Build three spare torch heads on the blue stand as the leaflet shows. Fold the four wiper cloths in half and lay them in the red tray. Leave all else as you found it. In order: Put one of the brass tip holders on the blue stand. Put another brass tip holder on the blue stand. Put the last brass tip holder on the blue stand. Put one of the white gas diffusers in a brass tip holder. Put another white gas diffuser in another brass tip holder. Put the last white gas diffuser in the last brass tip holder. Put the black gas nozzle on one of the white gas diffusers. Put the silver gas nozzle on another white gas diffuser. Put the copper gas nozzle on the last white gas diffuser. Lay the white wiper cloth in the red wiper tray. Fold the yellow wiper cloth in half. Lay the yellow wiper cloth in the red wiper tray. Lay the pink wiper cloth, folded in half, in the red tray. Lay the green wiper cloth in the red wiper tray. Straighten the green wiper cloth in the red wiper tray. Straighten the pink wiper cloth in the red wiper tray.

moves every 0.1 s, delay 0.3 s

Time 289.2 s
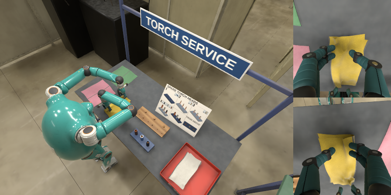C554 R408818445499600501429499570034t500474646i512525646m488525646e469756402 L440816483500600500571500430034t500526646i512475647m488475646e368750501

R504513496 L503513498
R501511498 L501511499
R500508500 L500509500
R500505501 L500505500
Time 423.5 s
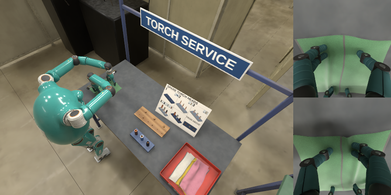C554 R371826503500600501430499572046t500468646i512531646m488531647e423755450 L404824535500600501570501428075t500546645i512455647m488455646e332752539

Lt500501500i500503500m500502500
Lt500501500i500504500
hold
Rt500500501 Li500504500
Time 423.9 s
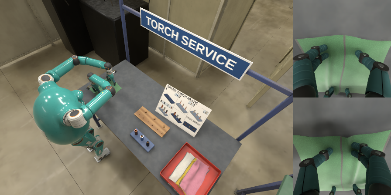C554 R370826503500600501430499572046t500468645i512531646m488531647e423756450 L404824536499600501570501429066t500540645i512456646m488458646e332752539

Li500505500
Ri500500501m500501500
Li500505500
Li500506500
hold
hold
Ri500500499 Li500506500m500502500
Li500507501m500502501
hold
hold
Li500507500
Lm500501500
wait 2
Li500507499m500501499
hold
Rt500500499
hold
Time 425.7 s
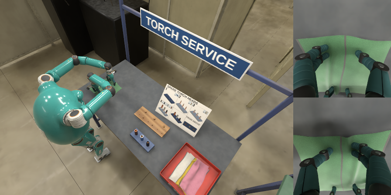C554 R370826503500600501430500572046t500468646i512531646m488531647e423755450 L404824536499600501570501429067t500542645i512458647m488459647e332752539

hold
Lm500499500
Li500504500
Rt500500501
Rm500499500 Li500503500
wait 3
Li500502500
Li500502501
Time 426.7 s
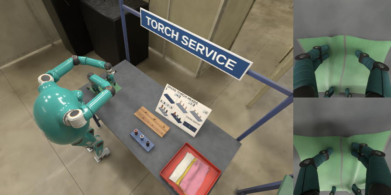C554 R370826503500600501430499572045t500468646i512531646m488531647e423755450 L404824536499600501570501429066t500542645i512460647m488458646e332752539

hold
Li500502501
hold
Li500501500
hold
hold
hold
hold
Li500501500
hold
hold
Rt500499500 Li500500501
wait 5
Rt500499500i500501501m500501500 L500501500498500499500i500500499
L500501500497500498500
L500501500497500497500
L501501499498500497500
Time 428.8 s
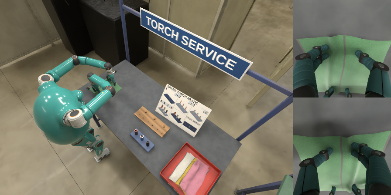C554 R370826503500600501430499572046t500468645i512531646m488531647e423755450 L404824535500600500570501428067t500542645i512459647m488458646e332752539

Rt500499500i500501500 L502501497
L503502496i500501501
Rt500499500 L505502495m500502501
L505502494
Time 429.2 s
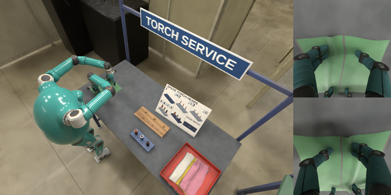C554 R370826503500600501430499572046t500468645i512531647m488531647e423755450 L405824535503600498570496429068t500542645i512457646m488457646e330752540

L505502494i500505501m500503501
L506502494i500507500
Ri500502500 L506502494i500508500m500506500
L505502494i500509500
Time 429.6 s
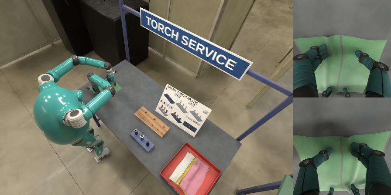C554 R370826503500600501430499572047t500467645i512531647m488531647e423756450 L406824534503600498570497429071t500542645i512454647m488455647e332752539

Li500507500m500507499
L502502497i500506500m500507499
L502502498i500507500
Lm500501500
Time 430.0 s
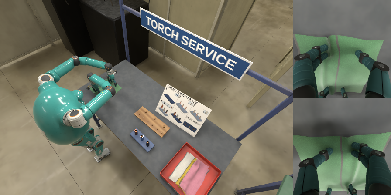C554 R370826503500600501430499572047t500467645i512532646m488531647e423756450 L408824532503600498570497429068t500542645i512457647m488457647e333752538

Lm500498501
Rt500499501
R500501501 Li500508500m500498500
hold
Ri500500501
Ri500499500
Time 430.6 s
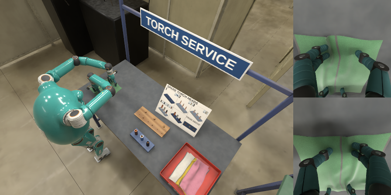C554 R370826503500600501430499572047t500467645i512532646m488531647e423756450 L408824532503600498570497429067t500542645i512458647m488460647e333752538

Rt500499500i500499500
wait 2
L500501499500501501500
L500501499500501502500i500507499
L501501499501500501500
Rt500503500i500498500m500498500 L500501500t500498500i500503500m500502500
Rt500507499i500495499m500495499 L499500502500500500500t500494500i500503500m500505500
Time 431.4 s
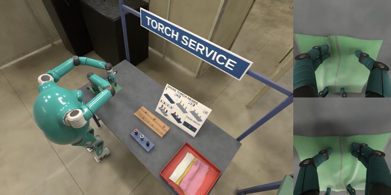C554 R370826503500600501430499572048t500467646i512532647m488531647e422756450 L408824532502600499570498428065t500542645i512461647m488459646e334752537

Rt500513497i500490498m500491498 L498500503t500499500i500500501m500501500
Rt500519495i500485497m500486497 L498501502t500493500i500506500m500505500
Rt500518495i500486497m500486497 L498501502t500497500i500501500m500503500
Rt500494502i500503501m500503501 L498500502t500495500i500503500m500504500
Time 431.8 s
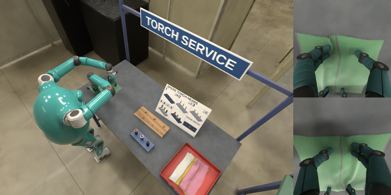C554 R370826503500600501430499572045t500468646i512531647m488530646e423755450 L408824532501600499570499428061t500540645i512465646m488460646e334752537

Rt500490504i500506503m500506503 L498501502t500489498i500509499m500509499
Rt500489504 L498501502t500499500i500501500m500501500
Ri500502501 L498500501t500493499i500506499m500506499
Ri500502500 L499500500t500492499i500507499m500507499
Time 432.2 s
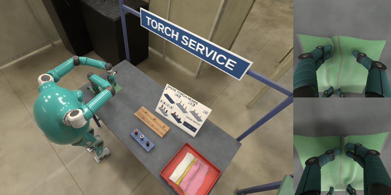C554 R370827503500600501430499572015t500485642i512518644m488517644e423756450 L407824533501600499570499428053t500536645i512467646m488464646e333752538

Rt500498500i500503500m500501500 Lt500494499i500505499m500505499
Lt500497500i500503500m500503500
Rm500502500 Lm500501501
Lt500501501i500500501m500500501
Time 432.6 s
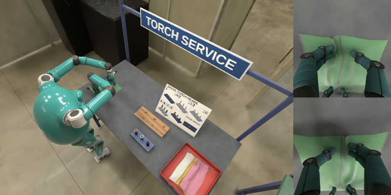C554 R370826503500600501430499572031t500475645i512523646m488524647e423756450 L406824534501600499570499428038t500528644i512474646m488471646e332752538

Ri500502501 L500501500498500499500
L499501501498500498500t500502501
L498501503t500504500i500496500m500497500
L497501503499500499500t500508501i500491501m500494501
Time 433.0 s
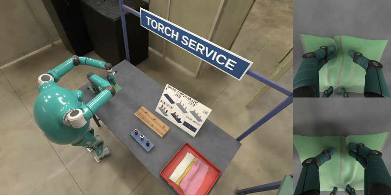C554 R371826503500600501430499572033t500474645i512524646m488524646e423756450 L406824534501600499570498428033t500525645i512476646m488473646e332752538

Rt500501500 L496501504t500509501i500490501m500493501
L495501505i500490501m500492501
L495501505t500504500i500490500m500492500
Rm500500501 L495501505i500490500m500492500
